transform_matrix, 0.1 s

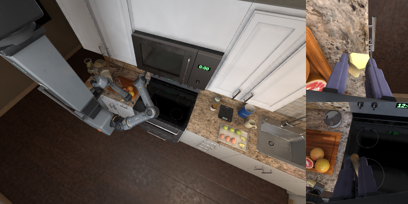R 551 -226 486, 58 21 -79, 34 -94 0, 11. L 423 40 59, 11 40 -91, -97 26 0, 30. Base. Camera -171 -707 1525, 44 25 -86, 44 -90 -3
right matrix: 0.741 0.340 0.579 0.551 0.267 -0.940 0.211 -0.226 0.616 -0.002 -0.787 0.486; gripper: 0.011
left matrix: -0.233 -0.966 0.108 0.423 -0.879 0.257 0.403 0.040 -0.417 -0.001 -0.909 0.059; gripper: 0.030
base: 0.000 0.000 0.000

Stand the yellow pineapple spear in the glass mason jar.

right matrix: 0.741 0.340 0.579 0.551 0.267 -0.941 0.210 -0.226 0.616 -0.001 -0.788 0.486; gripper: 0.000
left matrix: -0.241 -0.967 0.087 0.428 -0.914 0.257 0.316 0.057 -0.327 -0.003 -0.945 0.094; gripper: 0.028
